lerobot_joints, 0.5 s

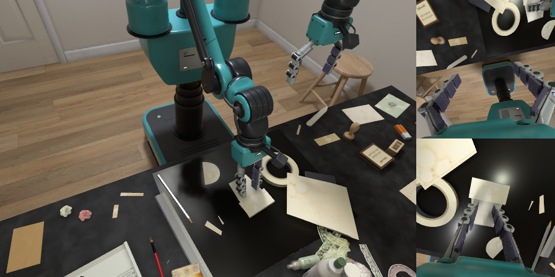R joints -3 60 134 1 77 -4, 731 -142 774, 22 2 -98, 12 -99 0, 35. L joints -9 31 116 0 90 9, 600 88 980, 0 0 -100, 0 -100 0, 116. Torso joints 128. Camera 992 -430 1370, -58 33 -75, 44 90 5
{"right_j1.pos": -2.7, "right_j2.pos": 60.1, "right_j3.pos": 133.5, "right_j4.pos": 0.8, "right_j5.pos": 77.3, "right_j6.pos": -4.1, "right_grip.pos": 30, "left_j1.pos": -9.0, "left_j2.pos": 30.6, "left_j3.pos": 115.6, "left_j4.pos": 0.0, "left_j5.pos": 89.9, "left_j6.pos": 9.0, "left_grip.pos": 100, "t1.pos": 127.9}

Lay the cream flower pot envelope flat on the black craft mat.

{"right_j1.pos": -2.7, "right_j2.pos": 58.3, "right_j3.pos": 132.6, "right_j4.pos": 1.0, "right_j5.pos": 77.6, "right_j6.pos": -4.6, "right_grip.pos": 34, "left_j1.pos": -9.0, "left_j2.pos": 30.5, "left_j3.pos": 115.6, "left_j4.pos": 0.0, "left_j5.pos": 89.9, "left_j6.pos": 9.0, "left_grip.pos": 100, "t1.pos": 127.8}
